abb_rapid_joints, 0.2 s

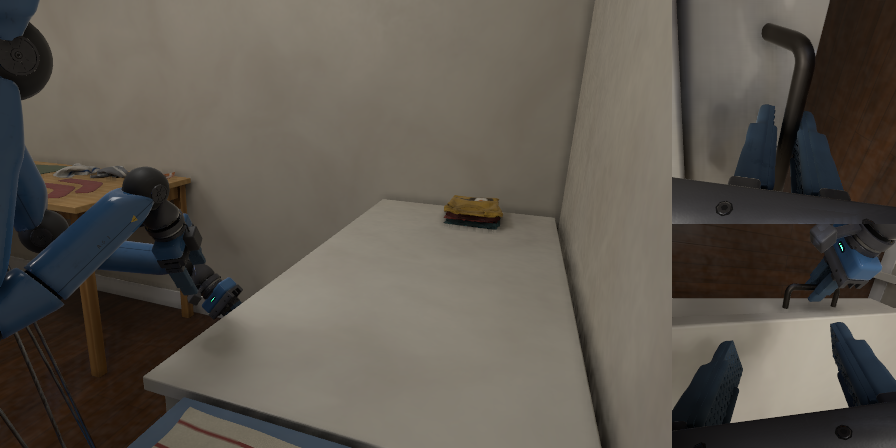R joints -9 -22 146 8 -96 56, 359 -138 916, 43 21 -88, 59 67 45, 71. L joints -19 9 67 50 -46 19, 529 -68 711, 35 -70 -62, -27 56 -79, 17. Torso joints 651. Base. Camera -40 -989 1287, 65 70 -28, 74 -67 2
T_ROB_R: MoveAbsJ [-9.3,-21.7,145.8,7.9,-96.2,55.9], vmax, fine, tool0;
T_ROB_R: g_MoveTo 70.6;
T_ROB_L: MoveAbsJ [-18.9,9.1,66.9,49.9,-46.4,19.0], vmax, fine, tool0;
T_ROB_L: g_MoveTo 16.8;
Set_torso [650.7];
Set_base [0.0,0.0,0.0];

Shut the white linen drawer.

T_ROB_R: MoveAbsJ [-9.6,-21.7,145.8,7.7,-96.2,56.2], vmax, fine, tool0;
T_ROB_L: MoveAbsJ [-18.6,8.7,67.6,50.7,-46.6,17.6], vmax, fine, tool0;
T_ROB_L: g_MoveTo 29.8;
Set_base [0.1,-0.2,-0.1];
